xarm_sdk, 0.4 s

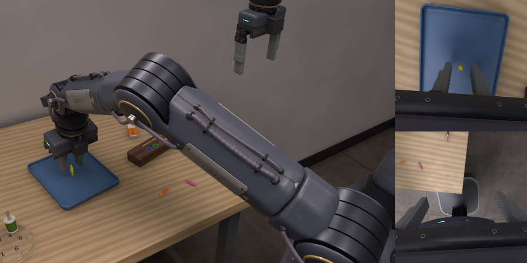R 441 -67 295, 0 0 -100, 0 -100 0, 110. L 680 302 42, 26 -1 -97, -1 -100 1, 30. Camera -44 634 663, 56 -60 -56, -71 -71 5
right.set_servo_cartesian([440.6, -67.2, 295.1, 179.9, 0.1, -0.1])
right.set_gripper_position(850)
left.set_servo_cartesian([680.2, 301.8, 42.1, 179.6, -14.9, -0.2])
left.set_gripper_position(235)

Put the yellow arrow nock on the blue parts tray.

right.set_servo_cartesian([440.4, -67.2, 295.1, 180.0, 0.1, -0.1])
left.set_servo_cartesian([658.3, 298.8, 103.0, 179.6, -14.8, -0.2])
